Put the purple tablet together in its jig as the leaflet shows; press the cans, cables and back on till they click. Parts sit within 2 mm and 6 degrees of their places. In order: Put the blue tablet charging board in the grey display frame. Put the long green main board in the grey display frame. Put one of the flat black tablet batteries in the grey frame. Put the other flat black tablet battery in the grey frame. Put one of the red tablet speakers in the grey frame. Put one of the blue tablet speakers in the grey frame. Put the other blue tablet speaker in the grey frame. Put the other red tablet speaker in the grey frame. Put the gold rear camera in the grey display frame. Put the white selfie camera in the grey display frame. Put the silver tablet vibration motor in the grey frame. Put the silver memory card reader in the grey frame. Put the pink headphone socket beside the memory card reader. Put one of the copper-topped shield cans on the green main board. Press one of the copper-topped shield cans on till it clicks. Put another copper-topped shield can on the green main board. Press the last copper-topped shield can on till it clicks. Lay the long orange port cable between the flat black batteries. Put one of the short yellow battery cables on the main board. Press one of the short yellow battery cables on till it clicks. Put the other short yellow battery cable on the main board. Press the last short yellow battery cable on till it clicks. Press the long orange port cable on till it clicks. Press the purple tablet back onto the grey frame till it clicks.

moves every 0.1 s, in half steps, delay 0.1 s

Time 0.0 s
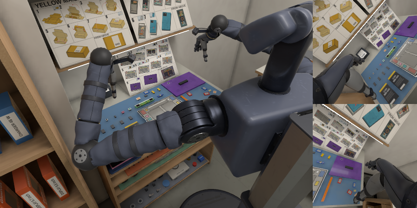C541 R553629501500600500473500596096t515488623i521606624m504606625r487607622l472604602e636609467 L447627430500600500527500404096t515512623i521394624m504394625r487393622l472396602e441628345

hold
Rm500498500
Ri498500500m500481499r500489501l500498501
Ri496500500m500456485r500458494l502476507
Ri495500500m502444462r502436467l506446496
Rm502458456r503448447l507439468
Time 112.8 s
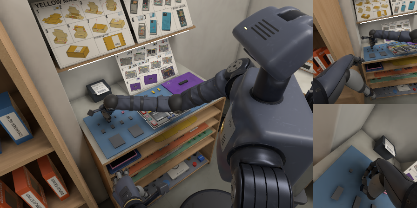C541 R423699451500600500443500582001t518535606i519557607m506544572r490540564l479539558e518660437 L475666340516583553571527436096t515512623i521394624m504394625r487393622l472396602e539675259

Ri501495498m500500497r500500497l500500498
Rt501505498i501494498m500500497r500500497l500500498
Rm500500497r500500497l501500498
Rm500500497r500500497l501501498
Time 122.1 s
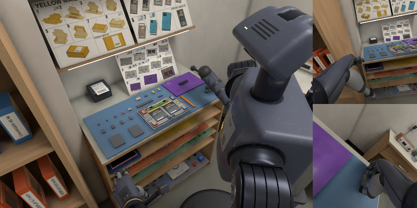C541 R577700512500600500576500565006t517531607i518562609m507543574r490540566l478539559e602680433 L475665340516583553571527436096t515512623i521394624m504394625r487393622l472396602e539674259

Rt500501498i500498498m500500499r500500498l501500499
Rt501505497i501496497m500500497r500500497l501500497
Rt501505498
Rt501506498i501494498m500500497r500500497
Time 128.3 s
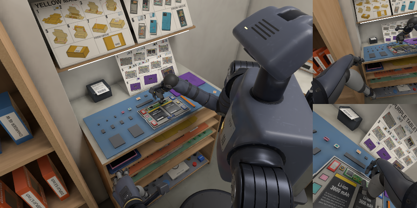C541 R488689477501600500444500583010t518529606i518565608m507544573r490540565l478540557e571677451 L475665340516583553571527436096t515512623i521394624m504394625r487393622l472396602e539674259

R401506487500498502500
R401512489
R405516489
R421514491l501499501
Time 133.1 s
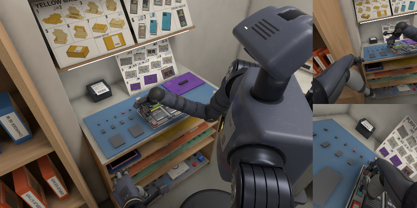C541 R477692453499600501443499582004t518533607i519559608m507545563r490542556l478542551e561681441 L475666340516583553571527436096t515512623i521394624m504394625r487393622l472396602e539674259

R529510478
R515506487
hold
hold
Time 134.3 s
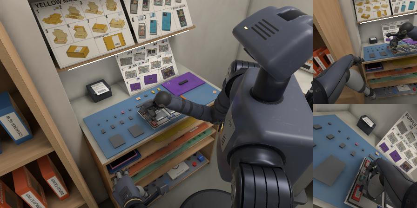C541 R483694449500600500444500583004t518533607i519559608m507545563r490543556l478542551e568683439 L475665340516583553571527436096t515512623i521394624m504394625r487393622l472396602e539674259

R500510498500502500500
R500508500
R500506502
hold
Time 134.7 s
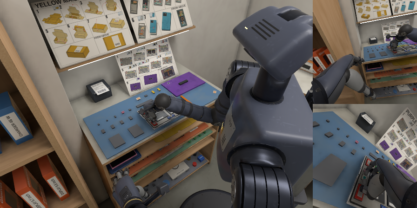C541 R483697449500600500446500584004t518533606i519559608m507545563r490543556l478542551e569683437 L475665340516583553571527436096t515512623i521394624m504394625r487393622l472396602e539674259

R500502500
hold
R500500500t500504498i500495498
Rt500501499i500498499
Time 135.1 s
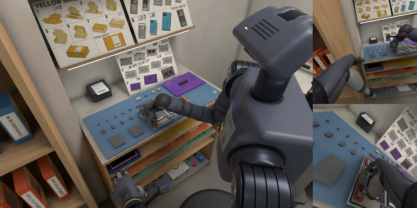C541 R483697449500600500446500584004t518533606i519560608m507545563r490543556l478542551e569683437 L475666340516583553571527436096t515512623i521394624m504394625r487393622l472396602e539674259

R500498500500500500500t500499500i500501500
Rt500498500
Ri500501500
Rt500500501i500502500m500499504r500498502l500499501
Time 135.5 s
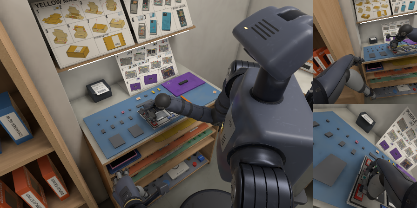C541 R483696449500600500446500584005t518532606i519560608m507545563r490543556l478542551e569683437 L475666340516583553571527436096t515512623i521394624m504394625r487393622l472396602e539674259

Rt500501500m500499506r500497503
hold
Rr500500502l500500501
Rm500500503r500501504l501499505
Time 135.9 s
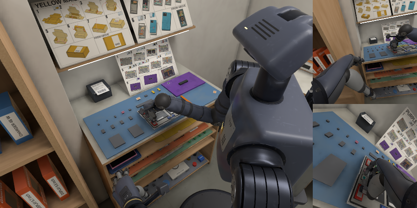C541 R483696449500600500446500584006t518532606i519562608m507544569r490540558l478541552e569683437 L475665340516583553571527436096t515512623i521394624m504394625r487393622l472396602e539674259

R500492502i499500500m500500504r500500505
R496484502t500499500m500500504l500499503
R475482512r500499503l500500502
R451484523m499500502l500500502
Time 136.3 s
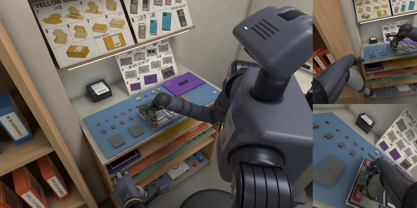C541 R482694449500600500446500584006t518532606i518562608m507543573r490540563l478540556e565683438 L475665340516583553571527436096t515512623i521394624m504394625r487393622l472396602e539674259

R434484531500498500500r500500502
R426486533l500500502
R424490535500498500500e435476519
R426494535l501499501
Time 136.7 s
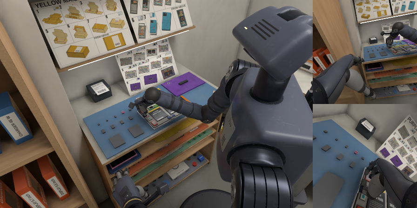C541 R469691455500600500445500584006t518531606i518562608m506543574r490540565l478540558e554680440 L475666340516583553571527436096t515512623i521394624m504394625r487393622l472396602e539674259

R426500535500498500500
R426506533500496502500
R436510528
R451510521
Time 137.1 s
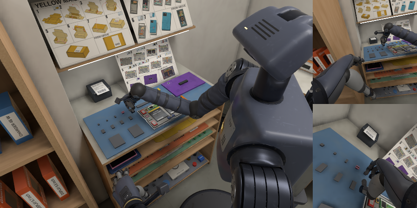C541 R453691463501600500444501583006t518531606i518562608m506543574r490540566l479539559e541674442 L475665340516583553571527436096t515512623i521394624m504394625r487393622l472396602e539675259

R469506514
R485504509
R494502504
hold
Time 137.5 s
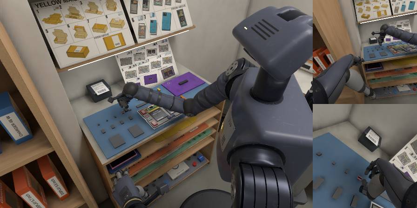C541 R445693466500600500443500582006t518531606i518562608m506543574r490540566l479539559e535671442 L475666340516583553571527436096t515512623i521394624m504394625r487393622l472396602e539675259

hold
hold
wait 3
R496512496500498500500
R493522492
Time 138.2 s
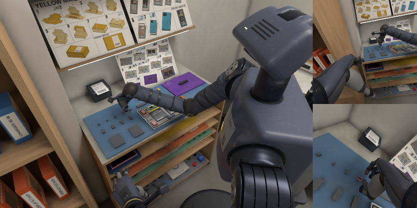C541 R444694466500600500443500582006t518531606i518562608m506543574r490540566l479539559e535671442 L475665340516583553571527436096t515512623i521394624m504394625r487393622l472396602e539675259

R496524494
R498518498
R500512500
hold
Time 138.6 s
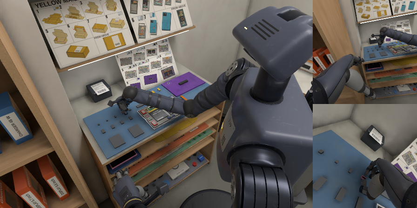C541 R444698465500600500443500582006t518531606i518562608m506543574r490540566l479539559e536672441 L475665340516583553571527436096t515512623i521394624m504394625r487393622l472396602e539675259

R500502500
Rt500504500i501496500
Rt500505500i501495500
Ri501495500
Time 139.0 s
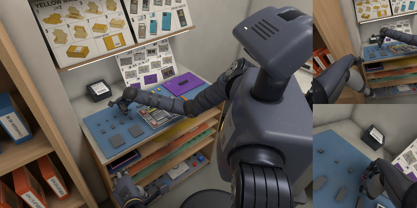C541 R444698465500600500443500582002t518534606i519559608m506543574r490540566l479539559e536672441 L475665340516583553571527436096t515512623i521394624m504394625r487393622l472396602e539675259

Ri500495500
Rt500497500i500499500
Rt500500499i500497498m500500499l500500499
Rt501502498i501497497m501500497r500501498l500500498
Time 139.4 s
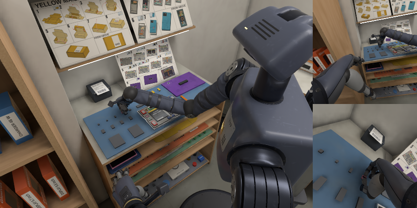C541 R444698465500600500443500582001t517534606i519557608m506543574r490540566l479539559e536672441 L475665340516583553571527436096t515512623i521394624m504394625r487393622l472396602e539675259

Ri501496498r500500497l500500497
Rt500504498m500500497
Ri500495498m500500497r500500497l501501497
Rt500505498m500500497r500500497
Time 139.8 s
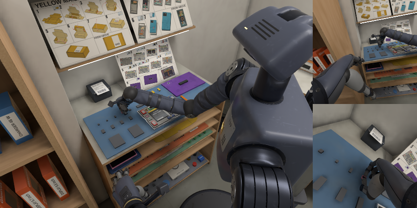C541 R444698465500600500443500582000t518534606i519556608m506543570r491540562l479539556e536672441 L475665340516583553571527436096t515512623i521394624m504394625r487393622l472396602e539675259

R500498500i501494497m500500497l501501498
R500492500m500500497r499500497l500500498
R500484500
R500480500m500500497r500501497l500500498
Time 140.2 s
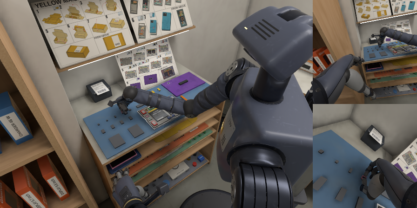C541 R444697465500600500443500582000t518534606i519556608m506543567r490540559l479540554e536672441 L475666340516583553571527436096t515512623i521394624m504394625r487393622l472396602e539675259

R504480500
R526480492
R553478482500502500500t500506497m500501498r499501499l500501499
R579482477e557524506
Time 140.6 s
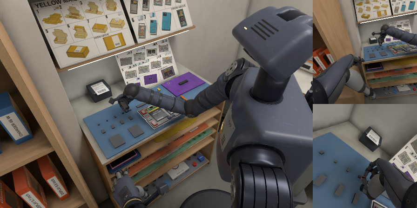C541 R447693464500600500443500582000t518534606i519556608m506543564r491541557l479540552e537672442 L475666340516583553571527436096t515512623i521394624m504394625r487393622l472396602e539675259

R592490472500504498500
R598500469500504498500t501506497m500501500r500502499l500501499
R594508471500504498500
R579512477
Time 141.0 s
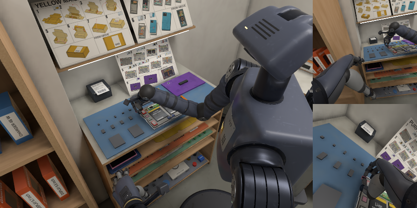C541 R467691458500600500445500584001t517534606i519556608m506545563r490542556l478541551e551678442 L475666340516583553571527436096t515512623i521394624m504394625r487393622l472396602e539674259

R557512482500502498500
R535510490
R518506495
R508502497
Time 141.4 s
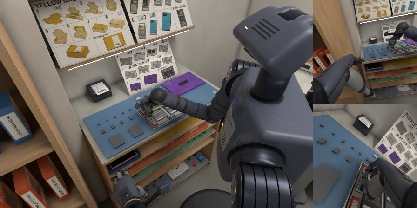C541 R479693455500600500446500584001t518534606i519556608m506545563r490543556l478542551e564682440 L475665340516583553571527436096t515512623i521394624m504394625r487393622l472396602e539674259

hold
hold
hold
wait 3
R500506500500508500500
